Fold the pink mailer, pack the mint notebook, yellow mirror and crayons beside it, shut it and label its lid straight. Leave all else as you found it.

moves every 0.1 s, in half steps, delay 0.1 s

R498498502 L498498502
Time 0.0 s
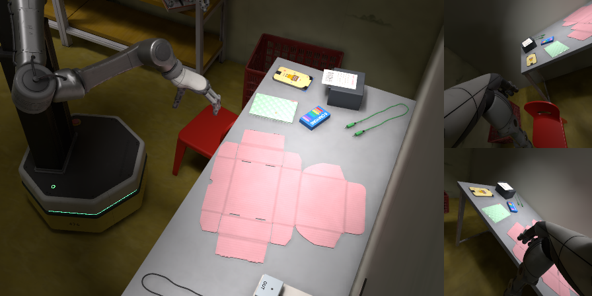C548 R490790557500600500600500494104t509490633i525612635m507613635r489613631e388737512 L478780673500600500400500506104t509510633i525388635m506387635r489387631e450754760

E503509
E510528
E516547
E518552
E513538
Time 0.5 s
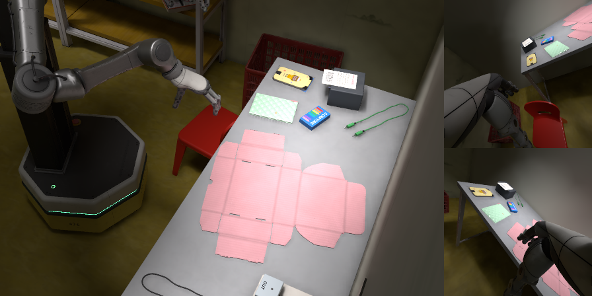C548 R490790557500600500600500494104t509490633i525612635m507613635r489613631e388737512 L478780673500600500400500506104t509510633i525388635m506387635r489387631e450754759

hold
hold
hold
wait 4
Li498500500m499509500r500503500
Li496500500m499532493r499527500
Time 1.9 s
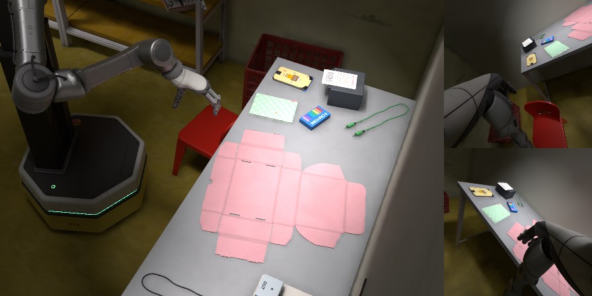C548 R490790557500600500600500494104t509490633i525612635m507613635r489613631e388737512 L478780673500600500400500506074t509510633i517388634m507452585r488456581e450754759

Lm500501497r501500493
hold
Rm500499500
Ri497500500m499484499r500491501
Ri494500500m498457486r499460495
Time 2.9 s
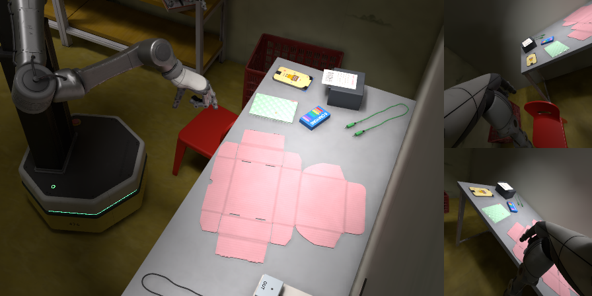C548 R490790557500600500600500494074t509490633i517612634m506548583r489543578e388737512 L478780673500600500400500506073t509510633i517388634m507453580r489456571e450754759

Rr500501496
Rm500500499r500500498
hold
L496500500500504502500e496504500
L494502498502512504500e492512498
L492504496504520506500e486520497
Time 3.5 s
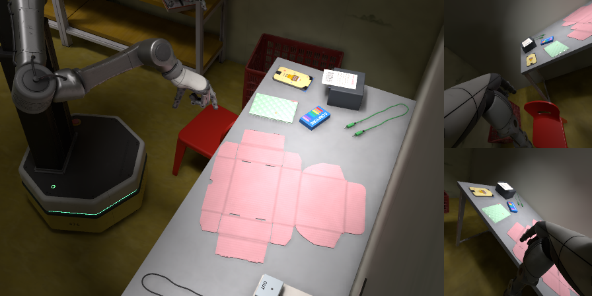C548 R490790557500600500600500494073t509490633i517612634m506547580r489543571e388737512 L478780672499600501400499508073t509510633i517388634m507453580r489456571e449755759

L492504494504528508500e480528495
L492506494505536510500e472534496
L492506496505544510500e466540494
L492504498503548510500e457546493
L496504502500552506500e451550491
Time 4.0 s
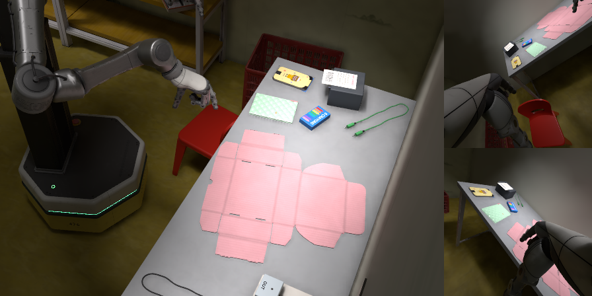C548 R490790557500600500600500494073t509490633i517612634m506547580r489543571e388737512 L476782671492599507408490539073t509510633i517388634m507453580r489456571e441765758

L500504506496556500500e445550491
L503504512494556496500e441550491
L507504518493554490500e439548490
L511506521491550487500e439544490
L514508525489546483500e441540490
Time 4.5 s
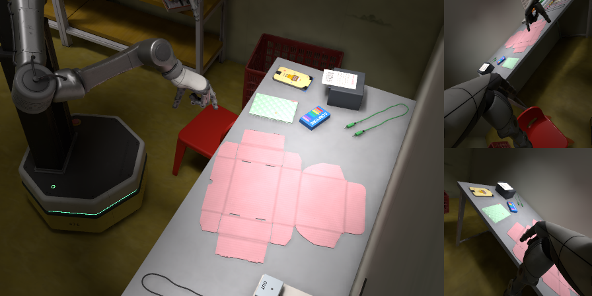C548 R490790557500600500600500494073t509490633i517612634m506547580r489543571e388737512 L477783673497600506438494578073t509510633i517388634m507453580r489456571e426777755

L514506529491540481500e443536489
L514506531491534479500e449530489
L512506529493526480500e455524491
L510506525495520482500e465518492
L507504520495514486500e474512494
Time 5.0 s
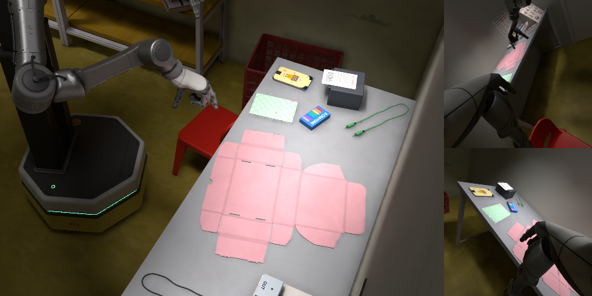C548 R490790557500600500600500494073t509490633i517612634m506547580r489543571e388737512 L482785680515599496466509594073t509510633i517388634m507453580r489456571e413785753

L503502514498508492500e484508497
hold
L500500504500502498500
hold
L498498502
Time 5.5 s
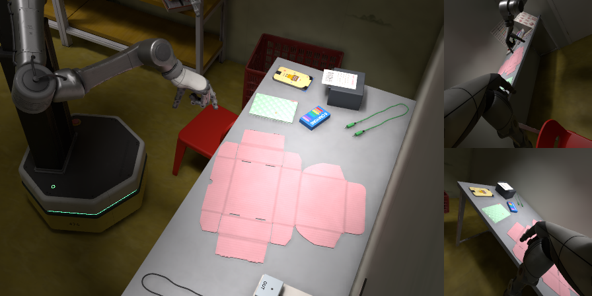C548 R490790557500600500600500494073t509490633i517612634m506547580r489543571e388737512 L483786682520598493472512595073t509510633i517388634m507453580r489456571e410786753

hold
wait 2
L496498502
hold
L496498504
hold
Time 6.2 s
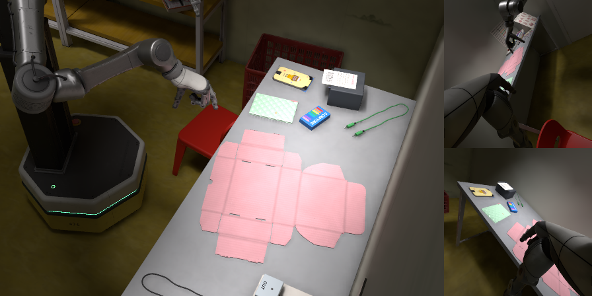C548 R490790557500600500600500494073t509490633i517612634m506547580r489543571e388737512 L483786682520598493472512595073t509510633i517388634m507453580r489456571e410786753

hold
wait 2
R496498508500496500500e504510506
R493500522498486502500e505522510
R490500537496476504500e505538518
R489500547496468506500e508550526
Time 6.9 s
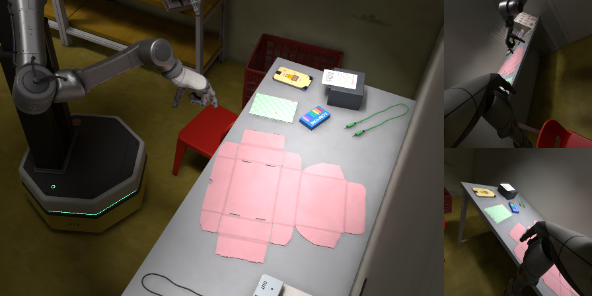C548 R489791559499600499600501500074t509490633i517612634m506547580r489543571e389742514 L483786682520598493472512595073t509510633i517388634m507453580r489456571e410786753

R483500557498458506500e508562536
R480500565498450504500e505572544
R476496570498442500500e505578552
R474490570500438496500e503578558
R474488566500436492500e502576562
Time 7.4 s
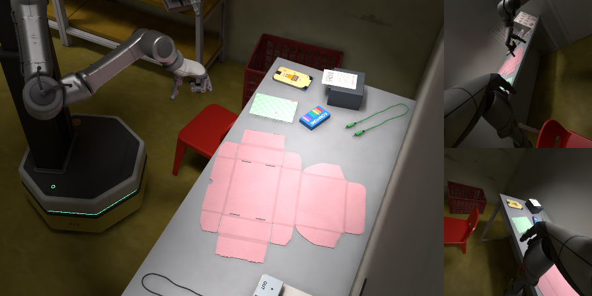C548 R485791575497600496590504543074t509490633i517612634m506547580r489543571e389760525 L483786682520598493472512595073t509510633i517388634m507453580r489456571e410786753

R474486560501436488500e500572564
R473486554503440484500e498566564
R477486545503446482500e498556560
R480486537503454482500e499544554
R484488529503462484500e501534544
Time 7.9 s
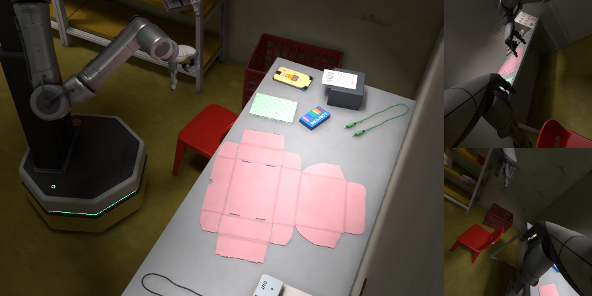C548 R479787589513599500555493583074t509490633i517612634m506547580r489543571e387776541 L483785682520598493472512595073t509510633i517388634m507453580r489456571e410786753

R489490519501474488500e502524532
R495494510502486492500e503512518
R496496504e502504506
hold
hold
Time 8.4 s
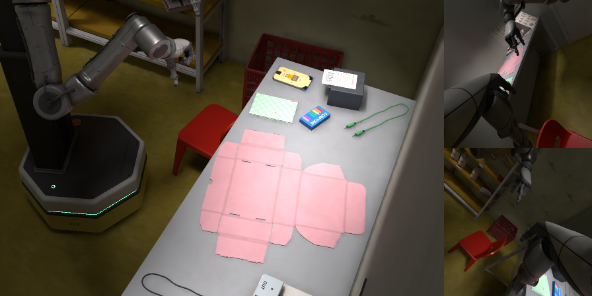C548 R478786593521598504539488591074t509490633i517612634m506547580r489543571e387780545 L483786682520598493472512595073t509510633i517388634m507453580r489456571e410786753

hold
hold
hold
R496498502
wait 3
R498516502t501504501i500493502 L498518500t500496500i499506501
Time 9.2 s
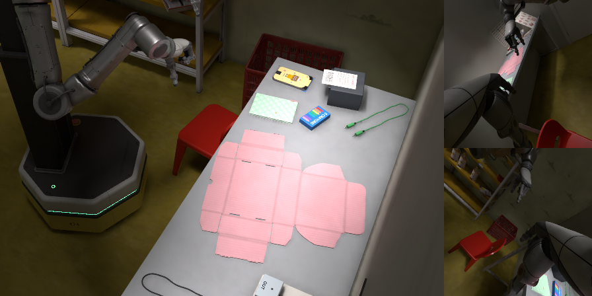C548 R478786593521598504540488591074t509490633i517612634m506547580r489543571e387780545 L483786682520598493472512595073t509510633i517388634m507453580r489456571e410786753

R498532502t501507501i499489502 L498534500t501493501i499510501
R498526500t501509500i499487501 L496526500t502491501i500511501
Rt502510500i500489500 L498508502t501490500i500510500
Rt501510500i500490496 Lt502490500i500510497
Rt502510497i500490493 Lt502490497i500511494
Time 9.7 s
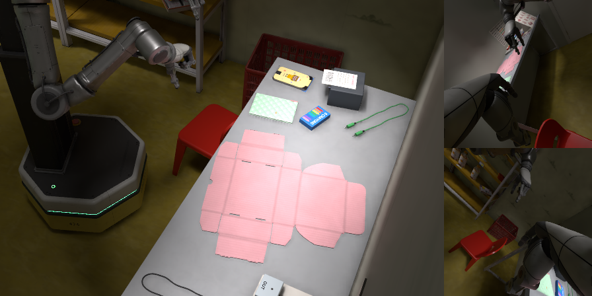C548 R478790593521598504540488591051t511504634i516593635m506547580r489543571e384781546 L483791682520598493472512595051t511496634i516405635m507453580r489456571e407787753

Rt502510493i500490490 Lt502490494i500510491
Rt503510490i501491492 Lt502490491i500509491 B501499500
Rt503510491i501491495 Lt502491491i500509494 B503494499
R498500500t502510495i501491498 Lt502491494i501509498 B506487498
Rt502508498i500497500 Lt502492498i501504500 B510479497
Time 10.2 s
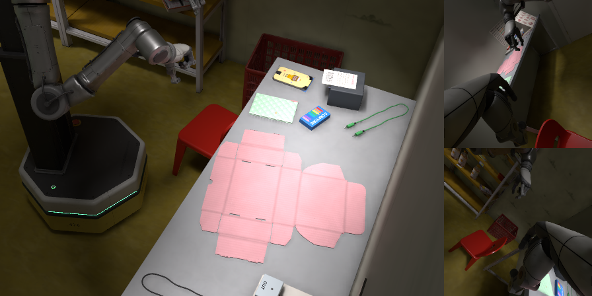C548 R478790591521598504540488591025t515521622i517577623m506547580r489543571e385781544 L484791680520598493473513595026t515480623i517422623m507453580r489456571e409787751

Ri500497500 Lt501494499i500504500 B514472496
Rt501504500 Lt501495500i500503500 B518465495
Rt499497502i501495499 Lt498506502i500502499 B521458494
Rt500499500i500499500 Lt500496499i502510497m500500498r500500498 B524452493
Rt500502499 Lt501497499i500501500m500500501r499500500 B526447492
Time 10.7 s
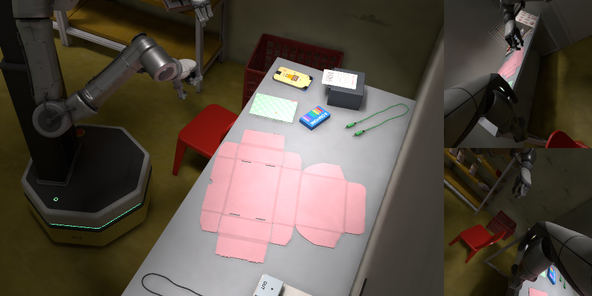C548 R486790568521598504542488590020t515524623i518573623m507547580r489543571e391781523 L493791657520598493474512596020t515477623i518428622m507453579r489456571e419787730

Rt501509497i501494498m500500499r500500499 Lt501491497i500504499m500500499r500500499 B528442491
Rt500501500i500501500m500500501r500501500 Lt500499500i499495502m500500501r500500501 B530439490
Rt500500501i500501501m500500501r500500501 B531437490
Ri499503501r500500501 B532435490
Li500499500 B532434491
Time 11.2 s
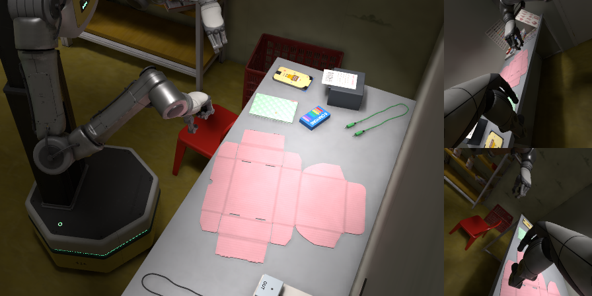C548 R496791530521598503545488588017t516527622i518573624m507547581r489544572e400781489 L506791618520598492478512597016t516472622i517426624m507453580r489456571e435787694

B532435491
B531437490
B530439490
B529442491
B527447492
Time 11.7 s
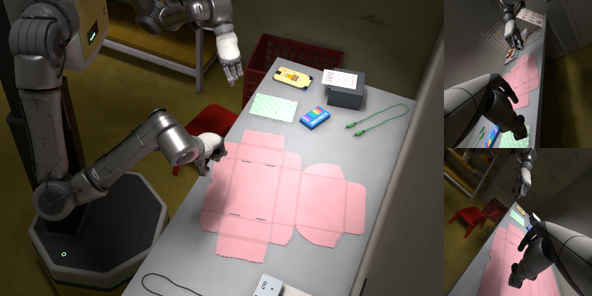C548 R505791491521598502548487587017t516528623i517574623m507547581r489544572e408781453 L519791579519598492481512597016t516472622i518426624m507453580r489456571e450787657

B524452493
B521458494
L497498505 B517465495
B514472496
B510479497
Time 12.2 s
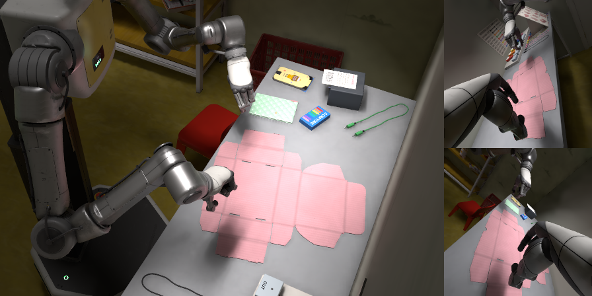C548 R510791466521598502550487586017t516528623i517574623m507547581r489544572e412781431 L526791554519598491483512598016t516472622i518426624m507453580r489456571e459787634

B507486498
hold
hold
hold
hold
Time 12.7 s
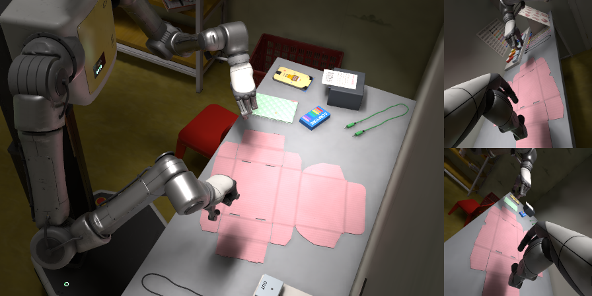C548 R511790462521598502550488586017t516528623i517574623m507547581r489544572e413781427 L527790550519598491483512598016t516472622i518426624m507453580r489456571e460787630

hold
hold
R492530503502496500500 L491530495498504500500
R483560509502494498500 L483560495498506500500
R479574510502494498500 L479574496498508498500
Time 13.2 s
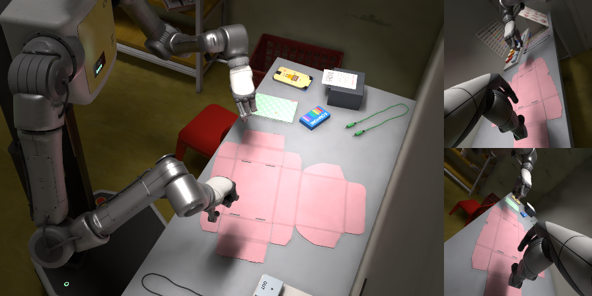C548 R510797463521598503548487587017t516528623i517574623m507547581r489544572e410782429 L526797549518598490486513598016t516472622i518426624m507453580r489456571e456788630

R479570508502494498500e467514522 L479572494496508499500
R481568507502492500500e472514523 L481568493496508499500
R485562507502494500500 L482562493498506498500
R491542506502496498500 L487542496498504498500
R493520505 L494520499e489506494
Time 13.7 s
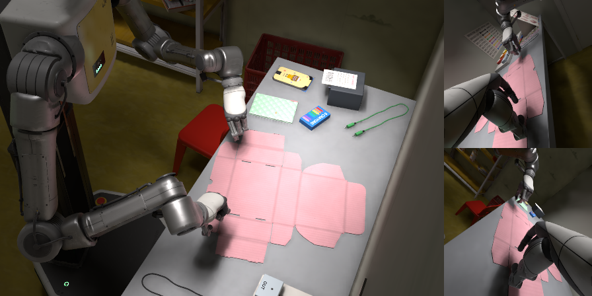C548 R506814465522597506543484589017t516528623i517574623m507547581r489544572e402785433 L521814547519597487492515598016t516472622i518426624m507453580r489456571e447790631

L496506501
hold
hold
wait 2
R500514502 L498512498
R500528502 L497526496
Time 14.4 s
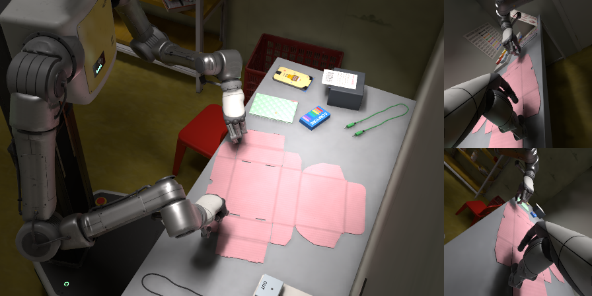C548 R506815465523597506543484589017t516528623i517574623m507547581r489544572e402785434 L521815547519597486492516598016t516472622i518426624m507453580r489456571e446791630

R501532504 L499532494
R500528502 L499528496
R498518502 L500520498
R498508502
L498502500
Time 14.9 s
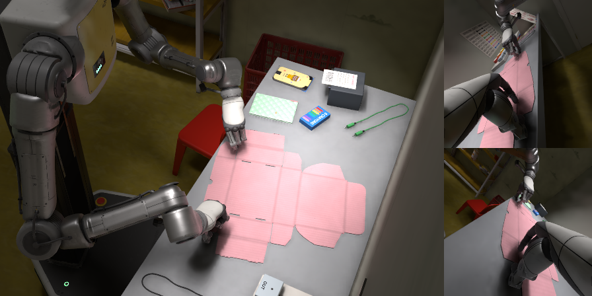C548 R506822465523597507543484589017t516528623i517574623m507547581r489544572e401786436 L521822546519597486492516598016t516472622i518426624m507453580r489456571e445791629

hold
hold
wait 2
R498502500 L498502502
R498506500t500500499 L498504502
hold
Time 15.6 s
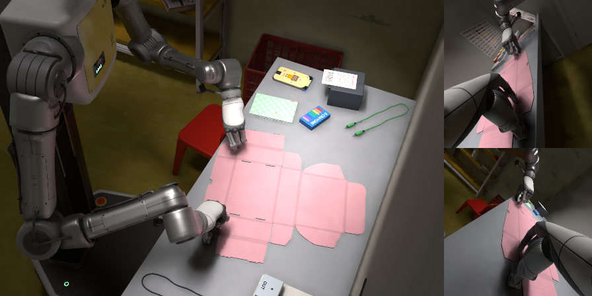C548 R506822465523597506543484589016t516528622i517574623m507547581r489544572e401786436 L521822546519597486492516598016t516472622i518426624m507453580r489456571e445791629

hold
Rt500499501 L498502500
Lt500501501
R498502502
R499502504t500499502 L498502498
R499504508 L497502494t500502501
R501504516 L496502489
R502504522 L495502483t500501501
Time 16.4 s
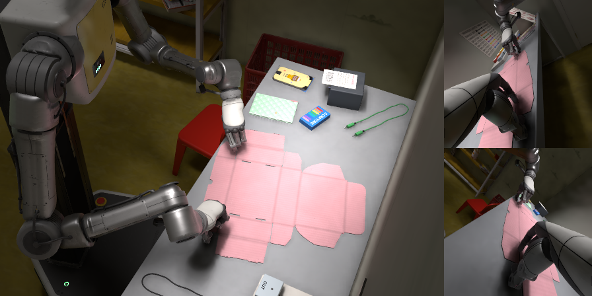C548 R507822467523597506543485589017t516527622i517574623m507547581r489544572e402787436 L521822545519597486492515598017t516473622i518426624m507453580r489456571e445791629

R501504518 L495502485
R500504510 L496502491
Rt500502501 L497502494t500498501
R499506506t500503501 Lt501496501
Rt501504501 L497504496t501495501
Rt501505501 Lt501494501
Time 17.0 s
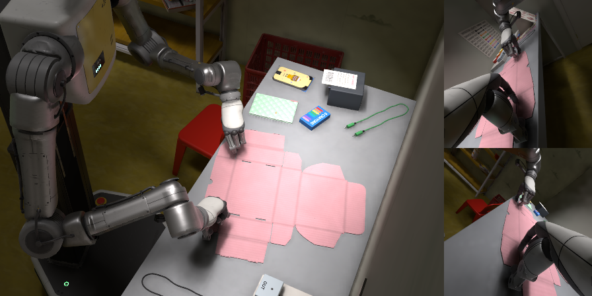C548 R507822469523597506543485589020t515525622i517574623m507547581r489544572e402787437 L521822543519597487492515599020t515476623i518426624m507453580r489456571e445792627

R499506504 Lt501493500
R499502504508500499500t501506501 L498500498494500501500
R498496502511500496500t501506501 L498494500488500500500t501492500
R498496502509500496500t501507500 Lt502491499
Rt501508499
Lt502491498
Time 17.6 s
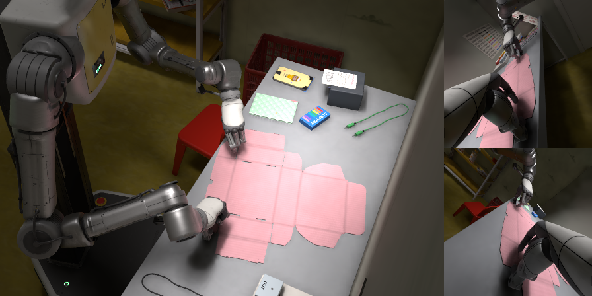C548 R507821468524597510543480588019t515525624i517574623m507547581r489544572e401787437 L521821543519597482492519598019t515475624i518426624m507453580r489456571e444792629

Rt502508498
R499500504504500497500t502509498 L497496496496500499500t502490497
R496492503515500493500 L496490499482502499500
R496486501526500487500t502510497e483502507 L496484501471502499500t502489497e476498514
R496488503521500490500 L496486501477500498500t502489496e479500508
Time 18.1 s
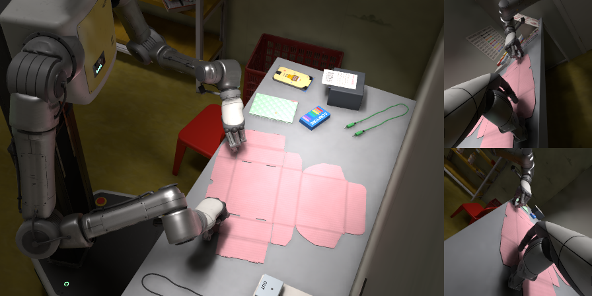C548 R507820468527595517542473587019t515525624i517574623m507547581r489544572e399787437 L521820543519595475493527596019t515475623i518426624m507453580r489456571e442791631

Rt502511496 Lt502489496
Lt502488496
Rt502512497
R501494508t502512497 L497496492
R500478512506500497500t502513497 L494480491494500501500t502488498
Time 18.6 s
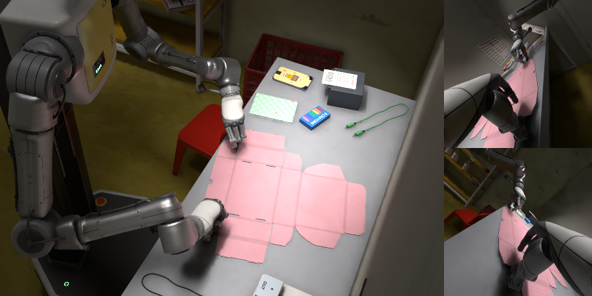C548 R507819468530593522541467585019t515525622i517574623m507547581r489544572e398787437 L521819544520593469493533594018t516474622i518426624m507453580r489456571e441791631

R501460518509500496500 L493460483490500500500
R504452532508500497500t503514497 L491452471t502487498
R506452544t502509498 L491454459
R508462557t501507499 L488464445t501493499
R510476565t500502501e522518533 L487474437t500498501e507516446
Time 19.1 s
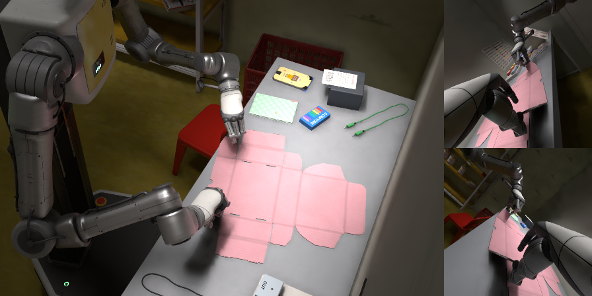C548 R508809474531591525540463584009t517535619i517574623m507547581r489544572e400787438 L520808537520592465493537593008t518463620i518426624m507453580r489456571e443792627

R510488567t500499501e521520541 L484486434t500502501
R510498565t499497502e518518542 L484498436t499504501
R509512561t499496501e515516540 L486512442t499505501
R508524555t499495501e511516539 L489524447t499505501
R505532540t499496501e504512532 L491532461t499505501
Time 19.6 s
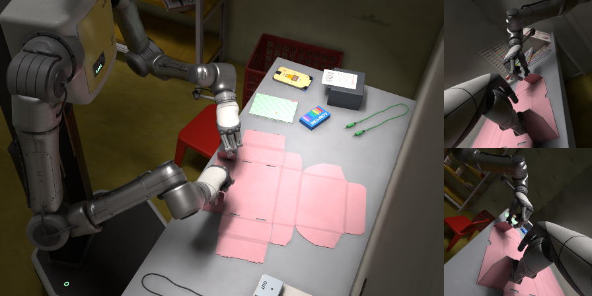C548 R511809491531591526540463584012t517533621i517574623m507547581r489544572e404792448 L516808521520592465493537593012t517468621i518426624m507453580r489456571e443796613

R503534526t499496501 L494536479t499504501e500500498
R500536510t499497501 L495538493e510494525
R498532502t499497500 L499532504t500503501e508494525
R498504498 L499504504e506496511
R498470498 L498472502
